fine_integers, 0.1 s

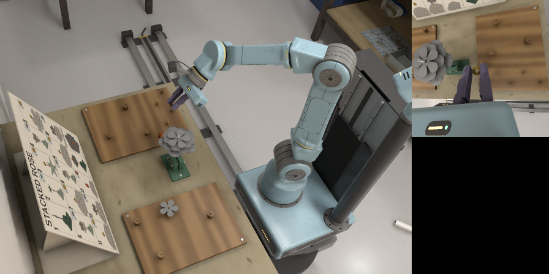R 408 -223 152, 74 8 -67, 10 -99 -1, 15. Camera 799 595 1166, -34 -52 -79, -90 41 11
40799,-22261,15246,-28187,-1347,-12627,1479

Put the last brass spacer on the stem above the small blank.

41913,-17552,16445,-27996,-1950,-12537,832
